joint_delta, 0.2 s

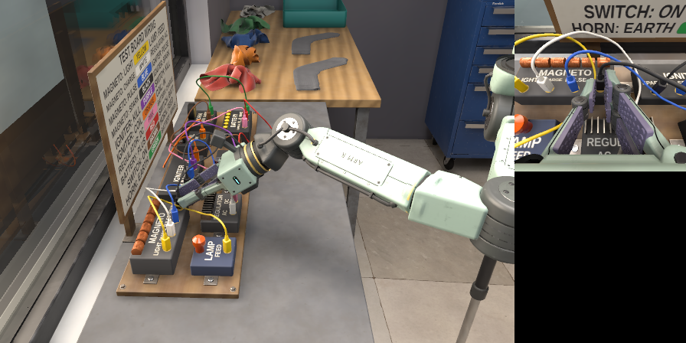R joints -71 89 87 113 134 53 -56, 873 117 81, 84 0 -55, 0 -100 -1, 11. Torso joints 602. Base. Camera 697 854 594, 5 -85 -52, -100 -4 -2

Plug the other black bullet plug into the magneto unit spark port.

R506495510492498501503489
